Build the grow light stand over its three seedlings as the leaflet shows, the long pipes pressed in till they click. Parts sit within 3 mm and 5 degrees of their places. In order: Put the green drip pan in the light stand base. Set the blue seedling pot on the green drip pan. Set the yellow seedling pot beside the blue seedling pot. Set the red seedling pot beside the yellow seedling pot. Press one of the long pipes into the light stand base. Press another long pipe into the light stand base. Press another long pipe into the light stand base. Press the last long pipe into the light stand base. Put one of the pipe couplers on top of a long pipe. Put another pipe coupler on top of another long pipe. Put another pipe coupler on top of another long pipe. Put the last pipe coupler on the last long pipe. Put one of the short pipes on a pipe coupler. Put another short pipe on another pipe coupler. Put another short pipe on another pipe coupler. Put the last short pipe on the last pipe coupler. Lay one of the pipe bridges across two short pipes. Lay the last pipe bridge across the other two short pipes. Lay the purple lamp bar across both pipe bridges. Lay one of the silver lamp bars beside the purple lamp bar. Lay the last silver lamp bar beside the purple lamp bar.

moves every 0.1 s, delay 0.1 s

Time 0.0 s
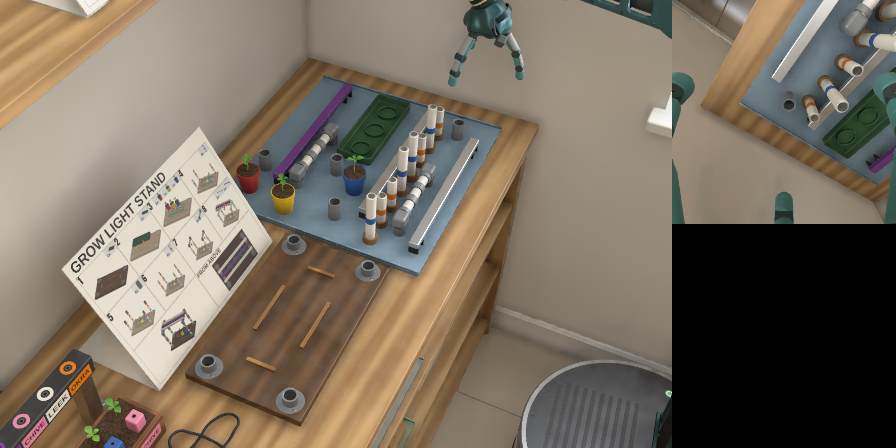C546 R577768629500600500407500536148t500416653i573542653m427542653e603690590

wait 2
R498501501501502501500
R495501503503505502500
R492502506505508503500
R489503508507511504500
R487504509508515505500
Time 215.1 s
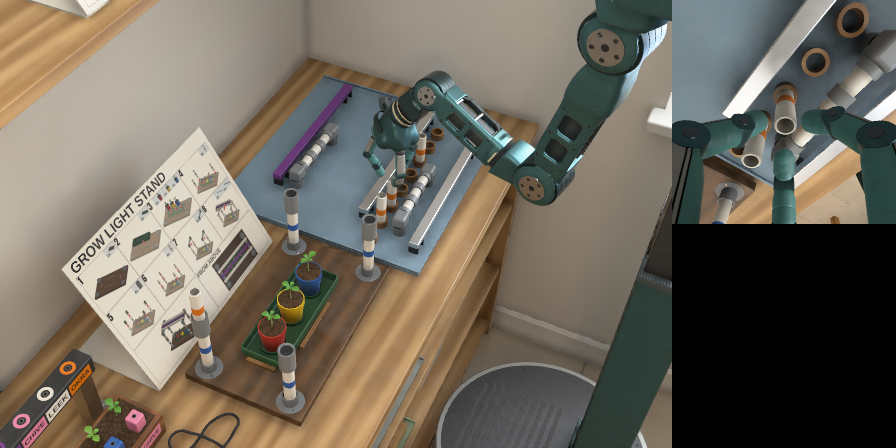C546 R529806584500600500595500470033t500476653i522513652m479512652e595766538

R500515500
R501512500
R500509500
R500505500
hold
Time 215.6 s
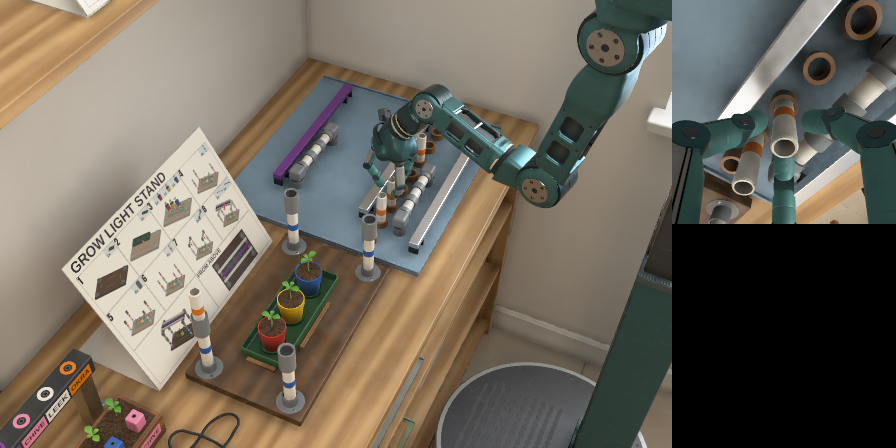C546 R529813584500600501595500470033t500476653i522513652m479512652e596767537

hold
Rt500503500i499499501m502499500
Rt500506500i497498501m504498500
hold
Rt500506500i495497500m504498500
Rt500506500i495497500m504498500
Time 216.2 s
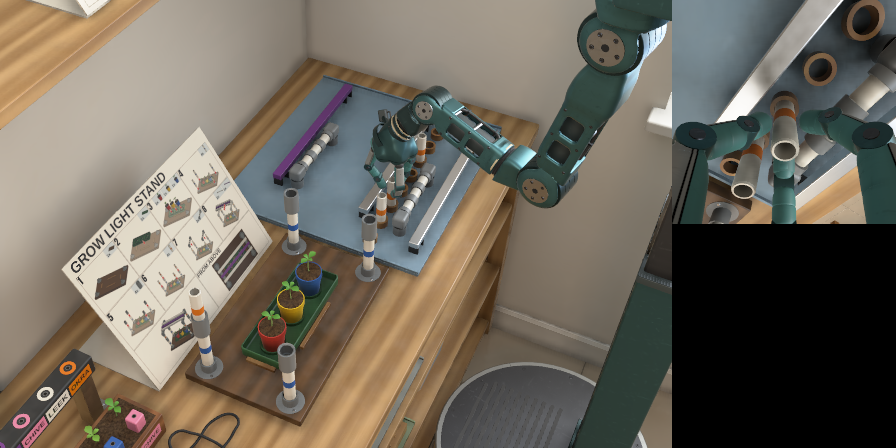C546 R529814584500600501595500470026t500481653i520511653m481511652e596767537

Rt500505500i495497500m504498500
Rt500506500i495497500m504498500
Rt500503498i495497497m504498498
Rt500509495i488493493m511494494
Rt500514491i482490488m517490489
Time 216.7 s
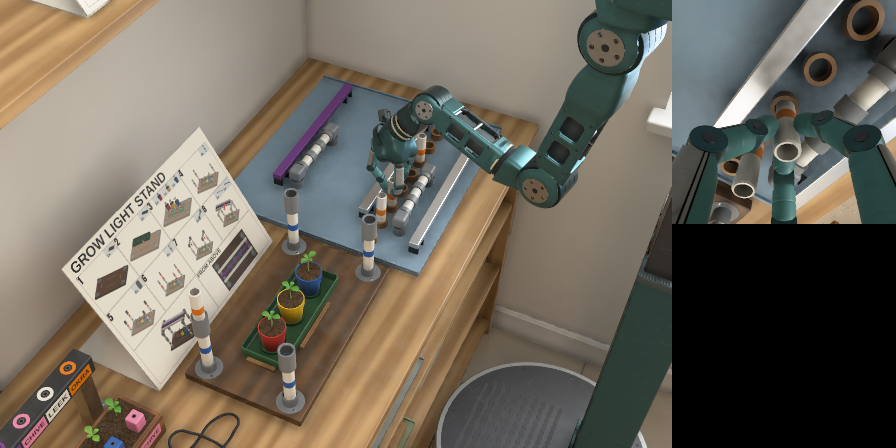C546 R529814584500600501595500470017t500486653i515509653m484509653e596767537

Rt500515492i481489488m519489489
R500496500
R500492500
R500488500
R500486500
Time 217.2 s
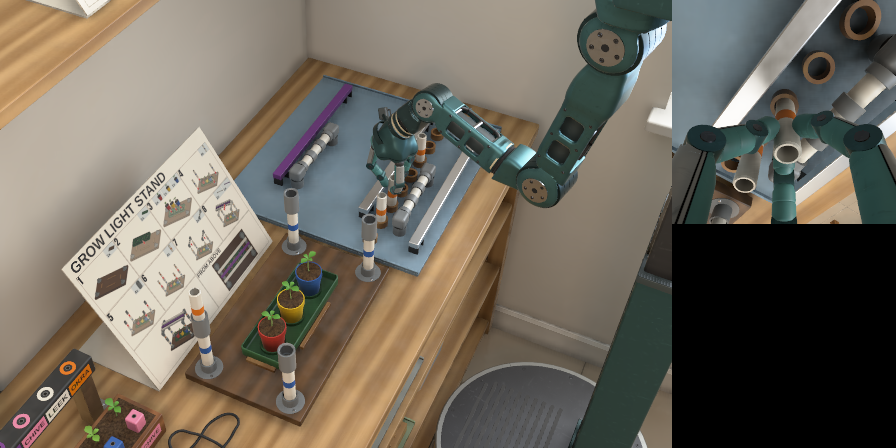C546 R529812584500600501595500470015t500487652i515508652m485509652e596767537

R500483500
R500483500
R500489500
R500496500
hold
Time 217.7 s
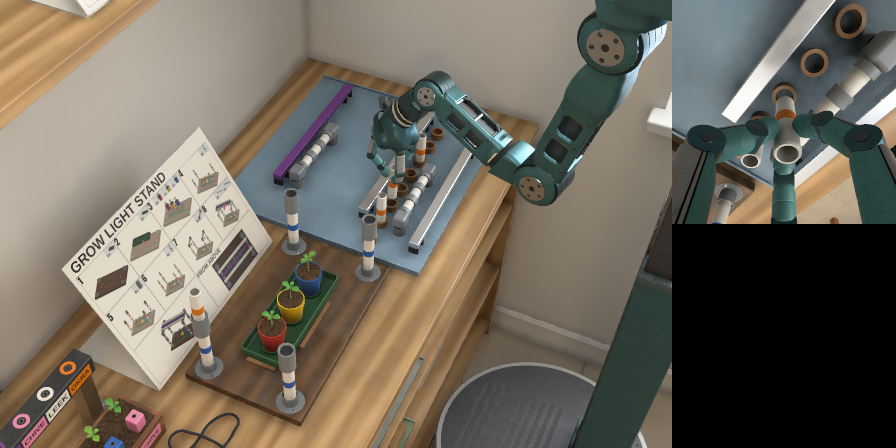C546 R529805584500600501595500470015t500487652i515508652m485509652e595766538

hold
R497484498
R493468496500498500500
R485459492500495500500
R479460487500493500500
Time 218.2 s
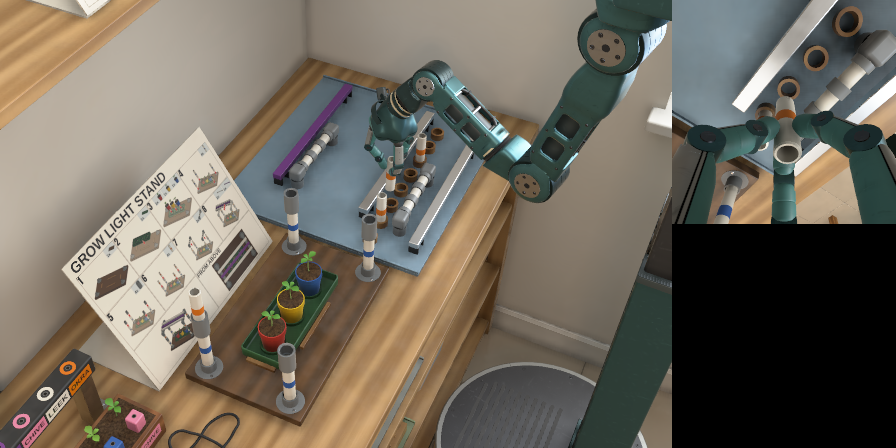C546 R527797583500600501596501472015t500487652i515508652m485509652e592766540

R472462481500491500500
R467466476500489499500
R463471471499488499500
R462475467499487500500
R463479463499487500500
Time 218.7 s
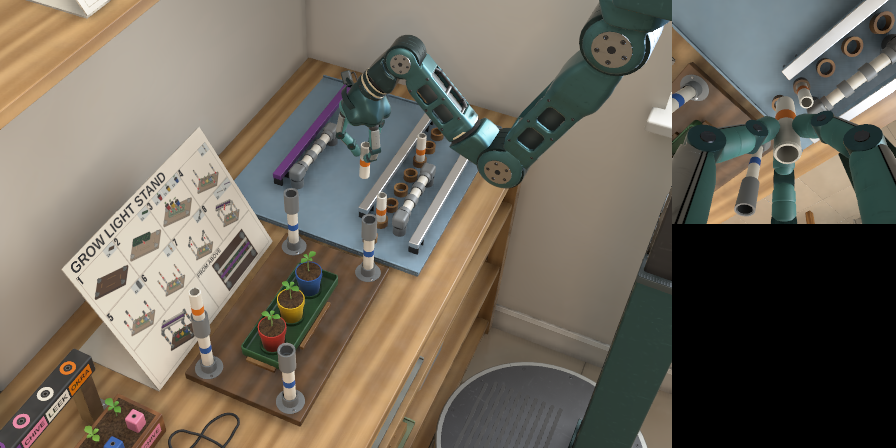C546 R511779571500600501599500490015t500487652i515508652m485509652e577761544

R465482461500487500500
R467485458500487500500
R468486456500486500500
R469488454499486500500
R472490452499487500500
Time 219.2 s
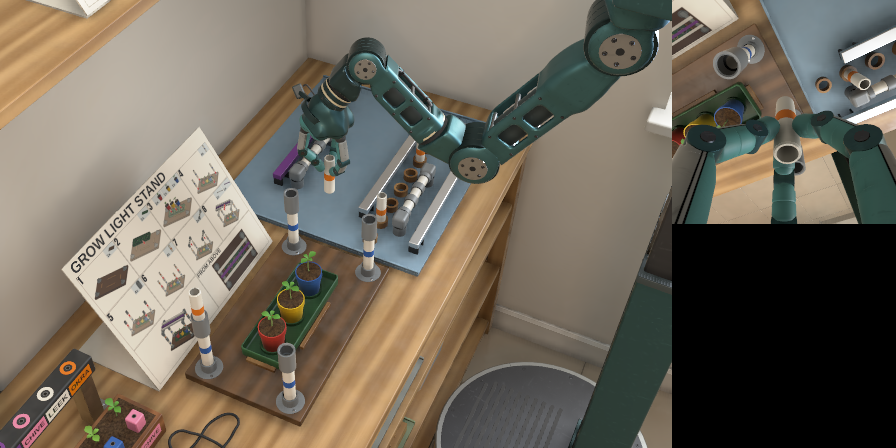C546 R493770550501600501599499514015t500487652i515508652m485509652e562754540

R475492450499488500500
R477493449500488500500
R479494448500487500500
R482494447500487501500
R484495446499488501500
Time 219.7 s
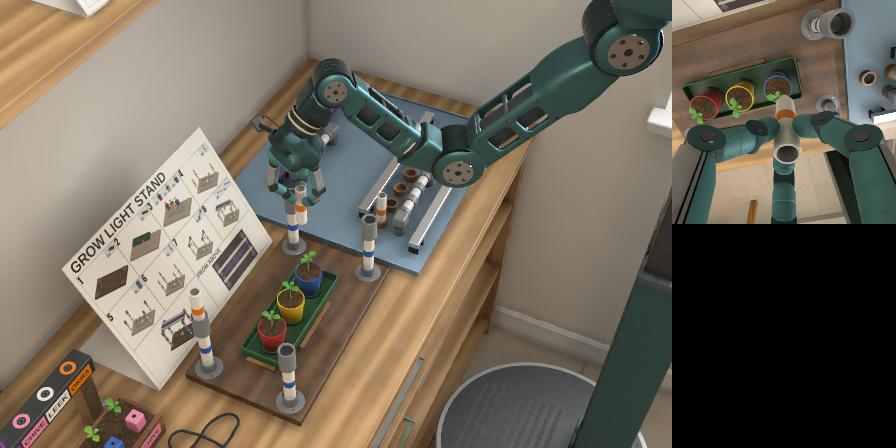C546 R481767524501600501593498536015t500487652i515508652m485509652e551747530

R487496446499488500500
R489497445499488500500
R492498445500488500500
R495499445500488500500
R497500444500489500500
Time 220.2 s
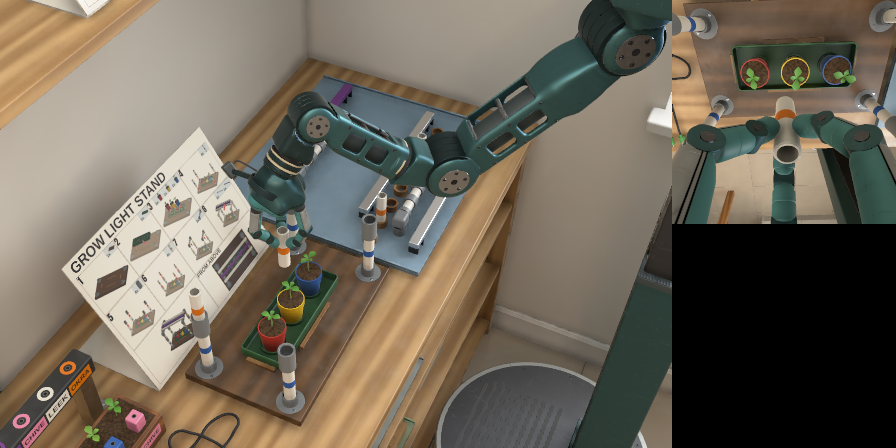C546 R475765496501600502583498555015t500487652i515508652m485509652e546740517

R500501445499489500500
R502502446499489500500
R504503449499490500500
R505503452500491501500
R506507459500492501500
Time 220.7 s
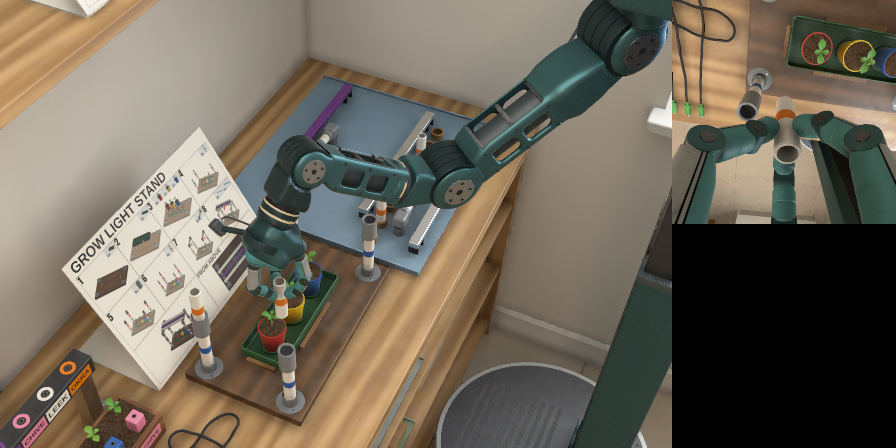C546 R475766468502600501571498570015t500487652i515508652m485509652e544734503

R505508466499493500500
R504507480499496500500
hold
hold
hold
